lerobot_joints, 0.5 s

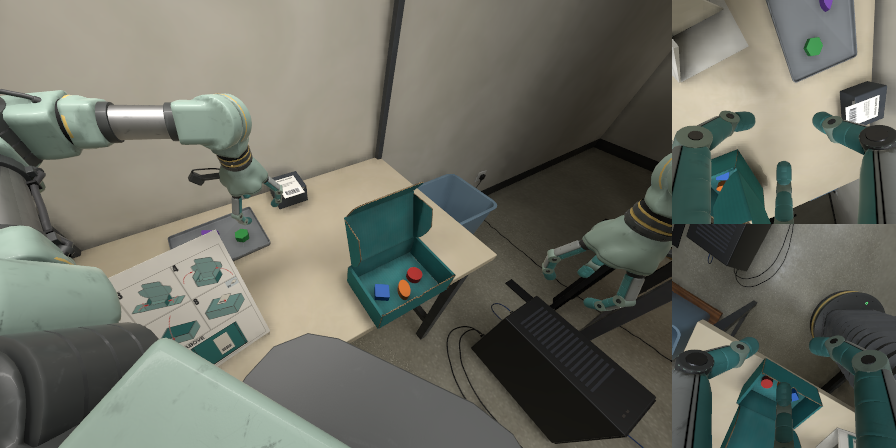R joints 104 46 -106 99 130 -100 -67, 507 -263 262, 0 0 -100, -86 51 0, 60, tips 0 -38 147, 33 19 147, -33 19 147. L joints 120 71 -122 121 112 -96 -35, 430 402 261, 19 12 -97, 38 91 19, 67, tips 0 42 146, 36 -21 147, -36 -21 146. Torso joints 423. Base. Camera 98 35 679, 62 29 -73, 42 -91 0
{"right_j1.pos": 104.4, "right_j2.pos": 46.3, "right_j3.pos": -105.7, "right_j4.pos": 99.4, "right_j5.pos": 129.8, "right_j6.pos": -100.2, "right_j7.pos": -67.4, "right_grip.pos": 42, "right_thumb_x.pos": 0.0, "right_thumb_y.pos": -38.0, "right_thumb_z.pos": 147.0, "right_index_x.pos": 33.0, "right_index_y.pos": 18.8, "right_index_z.pos": 146.5, "right_middle_x.pos": -32.9, "right_middle_y.pos": 19.0, "right_middle_z.pos": 146.9, "left_j1.pos": 120.3, "left_j2.pos": 71.2, "left_j3.pos": -122.1, "left_j4.pos": 121.5, "left_j5.pos": 112.3, "left_j6.pos": -96.4, "left_j7.pos": -35.0, "left_grip.pos": 47, "left_thumb_x.pos": 0.0, "left_thumb_y.pos": 41.6, "left_thumb_z.pos": 146.3, "left_index_x.pos": 36.0, "left_index_y.pos": -21.1, "left_index_z.pos": 146.6, "left_middle_x.pos": -36.3, "left_middle_y.pos": -20.9, "left_middle_z.pos": 146.3, "t1.pos": 423.4, "forward.pos": 0.0, "left.pos": 0.0, "turn_left.pos": 0.0}

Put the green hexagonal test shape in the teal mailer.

{"right_j1.pos": 104.4, "right_j2.pos": 46.2, "right_j3.pos": -105.7, "right_j4.pos": 99.3, "right_j5.pos": 129.8, "right_j6.pos": -100.2, "right_j7.pos": -67.4, "right_grip.pos": 42, "right_thumb_x.pos": 0.0, "right_thumb_y.pos": -38.1, "right_thumb_z.pos": 147.0, "right_index_x.pos": 33.1, "right_index_y.pos": 18.8, "right_index_z.pos": 146.5, "right_middle_x.pos": -33.1, "right_middle_y.pos": 19.0, "right_middle_z.pos": 146.8, "left_j1.pos": 109.7, "left_j2.pos": 77.3, "left_j3.pos": -120.6, "left_j4.pos": 102.6, "left_j5.pos": 105.3, "left_j6.pos": -85.6, "left_j7.pos": -58.2, "left_grip.pos": 48, "left_thumb_x.pos": 0.0, "left_thumb_y.pos": 41.7, "left_thumb_z.pos": 146.2, "left_index_x.pos": 36.1, "left_index_y.pos": -21.2, "left_index_z.pos": 146.5, "left_middle_x.pos": -36.6, "left_middle_y.pos": -21.0, "left_middle_z.pos": 146.3, "t1.pos": 423.3, "forward.pos": 0.1, "left.pos": 0.1, "turn_left.pos": 0.0}
